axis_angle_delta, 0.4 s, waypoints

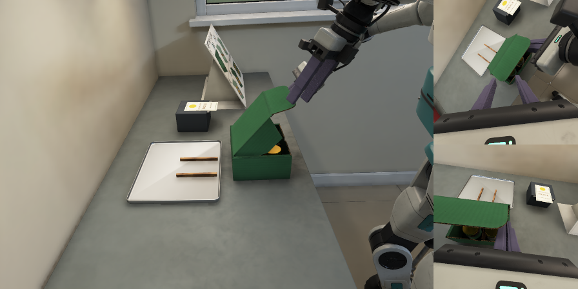R 503 -132 126, 70 17 -70, 22 -98 -1, 2. L 423 -4 228, 46 -3 -89, -52 -82 -24, 55. Base. Camera 433 732 523, 23 -83 -51, -97 -24 -5

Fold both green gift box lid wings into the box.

right position: 0.0 0.0 0.0; rotation: -0.49 0.87 0.09 0.3; gripper: 0.0
left position: 3.9 -1.8 2.0; rotation: 0.35 0.40 -0.85 31.0; gripper: 5.5
base: 0.0 0.0 0.0
